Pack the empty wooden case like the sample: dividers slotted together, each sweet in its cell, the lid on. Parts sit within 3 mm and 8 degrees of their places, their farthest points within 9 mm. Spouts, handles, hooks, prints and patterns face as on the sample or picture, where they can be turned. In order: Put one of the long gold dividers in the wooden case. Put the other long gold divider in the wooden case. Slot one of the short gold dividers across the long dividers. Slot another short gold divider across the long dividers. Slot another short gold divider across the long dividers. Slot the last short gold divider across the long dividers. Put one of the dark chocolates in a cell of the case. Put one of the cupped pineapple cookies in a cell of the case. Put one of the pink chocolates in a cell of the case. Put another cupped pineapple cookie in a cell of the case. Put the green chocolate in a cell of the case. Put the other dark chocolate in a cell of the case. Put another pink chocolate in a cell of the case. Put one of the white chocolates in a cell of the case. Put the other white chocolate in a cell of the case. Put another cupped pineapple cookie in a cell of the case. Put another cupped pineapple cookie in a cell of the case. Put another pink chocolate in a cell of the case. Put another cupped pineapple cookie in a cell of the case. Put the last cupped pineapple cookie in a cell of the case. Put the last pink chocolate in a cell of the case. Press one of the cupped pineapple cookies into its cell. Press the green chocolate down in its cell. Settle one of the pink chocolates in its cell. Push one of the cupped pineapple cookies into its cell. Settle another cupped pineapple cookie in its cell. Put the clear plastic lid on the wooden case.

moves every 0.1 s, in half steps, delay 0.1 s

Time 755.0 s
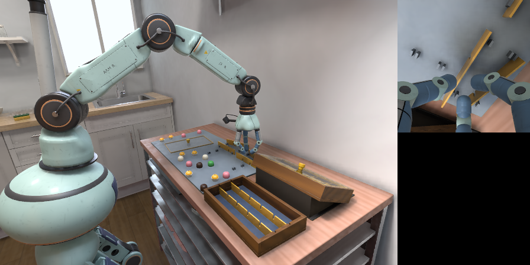C519 R546593449500600500588500547020t500482646i515509646m484509647e474484434

hold
hold
R502508502
R501516504
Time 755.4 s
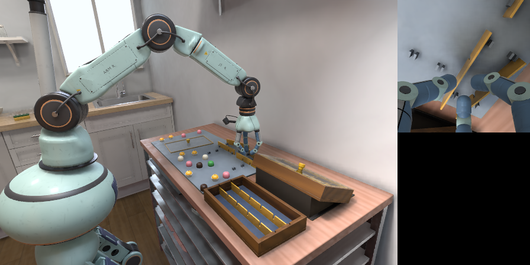C519 R546594449500600500588500547020t500482646i515509646m484509647e474484434

R502522502
R500526500
R498522500
R496514500
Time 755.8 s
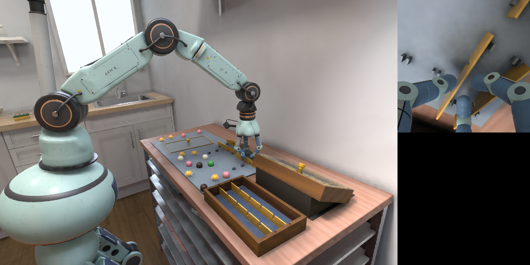C519 R546599450500600500588500547020t500482646i515509646m484509647e476487434

hold
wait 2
Rt500504500i497498500m504497500
hold
Rt500504500m504497500
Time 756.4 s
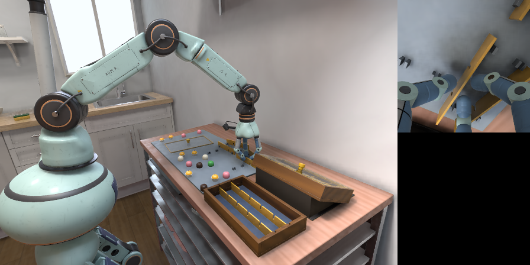C519 R546600450500600500588500547017t500484646i514508646m485508647e476487434

Rt500504501i497498501m505498500
Rt500504501i497498501m505498500
Rt500505500i496498500m505498500
Rt500506500i495497500m505497500
